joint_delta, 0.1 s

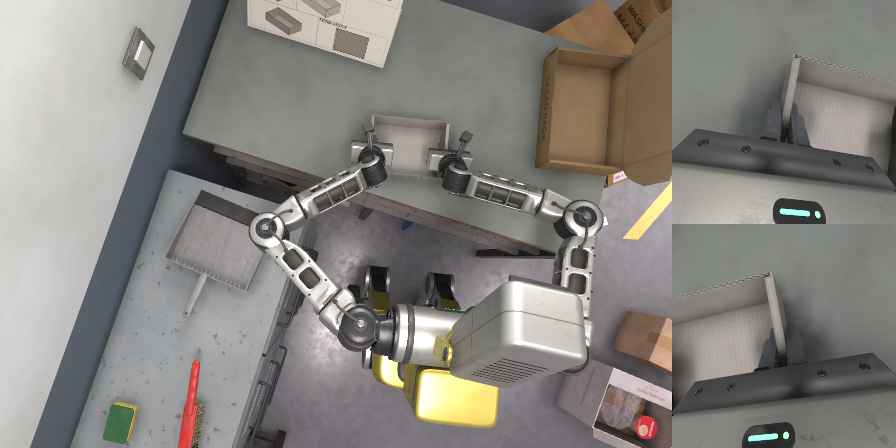R joints 84 11 -100 88 -132 74 86, 542 16 30, 59 1 -81, 2 -100 0, 9. L joints 71 53 -82 109 -136 68 64, 538 226 41, 60 2 -80, 2 -100 -1, 9. Torso joints 395. Base. Camera 197 297 1256, 7 0 -100, 11 -99 1

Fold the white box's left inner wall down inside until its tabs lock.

R497498496499490495506498 L485486487489460499511499
